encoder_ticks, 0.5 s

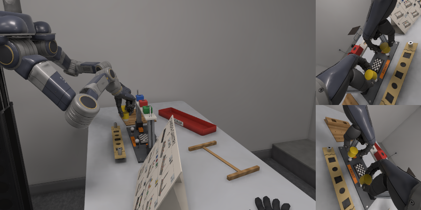R joints 24 51 -84 100 31 -70 36, 455 36 948, 0 -1 -100, 81 59 0, 27, tips 15 25 124, 24 67 125, 6 66 126, -10 40 57, -21 41 52. L joints 65 61 -100 111 47 -57 19, 454 152 948, 0 0 -100, -85 53 0, 26, tips 15 -24 124, 24 -65 125, 6 -65 126, -10 -41 57, -21 -41 51. Torso joints 659. Base. Camera 372 -1140 1340, 20 94 -29, 98 -21 -2
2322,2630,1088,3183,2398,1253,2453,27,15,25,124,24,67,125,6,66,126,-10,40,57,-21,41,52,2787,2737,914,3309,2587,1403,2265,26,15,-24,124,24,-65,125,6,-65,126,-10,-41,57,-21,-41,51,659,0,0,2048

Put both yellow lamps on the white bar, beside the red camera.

2234,2796,1242,3057,2578,1206,2364,12,16,39,120,23,61,124,6,60,123,-10,43,56,-21,41,51,2639,2880,1105,3183,2787,1325,2216,12,16,-40,120,23,-57,123,6,-57,123,-11,-42,56,-21,-42,50,658,0,0,2048
